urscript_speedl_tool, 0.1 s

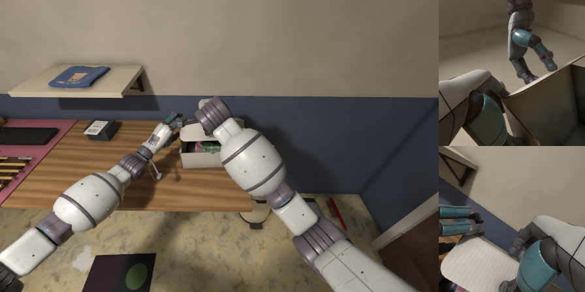R -48 485 646, -2 94 34, -7 -34 94, 52, tips 22 22 153, 30 94 154, 6 94 154. L -171 523 678, 42 28 86, -36 92 -13, 61, tips 21 -18 153, 30 -98 154, 6 -99 154. Base. Head 0 43. Camera 1504, 0 68 73, 100 0 0

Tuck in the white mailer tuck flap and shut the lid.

speedl(in_tool([0.000, -0.010, 0.012, 0.00, 0.00, 0.00]), a=5) # right
rq_move(144) # right
set_thumb([0.000, 0.000, 0.000]) # right
set_index([0.000, 0.000, 0.000]) # right
set_middle([0.000, 0.000, 0.000]) # right
speedl(in_tool([0.000, 0.000, 0.000, 0.00, 0.00, 0.00]), a=5) # left
rq_move(126) # left
set_thumb([0.000, 0.000, 0.000]) # left
set_index([0.000, -0.005, 0.010]) # left
set_middle([0.000, 0.000, 0.000]) # left
set_base([0.000, 0.000, 0.00])
set_head([0.00, 0.00])
